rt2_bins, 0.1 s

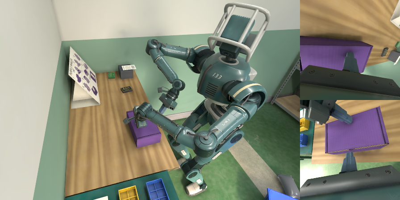R 381 -4 109, 56 21 -80, 16 -98 -14, 0. L 520 2 90, 7 -50 -86, 2 -86 50, 0. Base. Camera 686 692 832, -25 -73 -63, -96 28 6

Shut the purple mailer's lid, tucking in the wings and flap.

0 128 118 128 128 132 124 255 128 129 132 129 127 126 255 128 128 128
